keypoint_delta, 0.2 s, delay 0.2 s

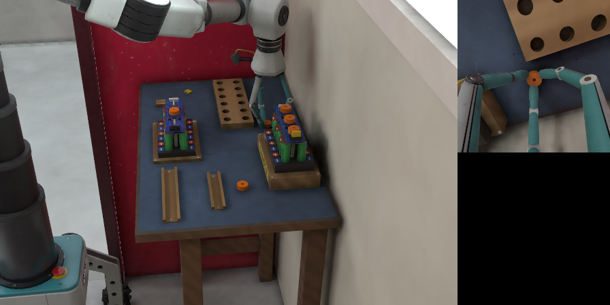R 93 787 1355, 0 100 0, 68 0 74, 19, tips 0 -15 199, 14 8 200, -14 8 199. Camera 804, 0 55 84, 100 1 0

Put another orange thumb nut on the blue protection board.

R476472497517500507483500494t500508498i488494496m510495496
